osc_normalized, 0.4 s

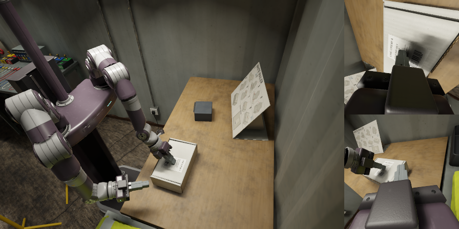R 461 -209 161, 82 53 -20, 51 -85 -14, 0. L 509 -32 94, 53 -1 -85, -85 3 -53, 0. Base. Camera 802 -521 928, -34 66 -67, 93 35 -13

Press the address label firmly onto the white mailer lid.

[0.002, -0.001, -0.002, 0.000, 0.000, 0.000, 0.99, -0.067, 0.001, 0.062, 0.000, 0.000, 0.000, 0.97, 0.000, 0.000, 0.000]
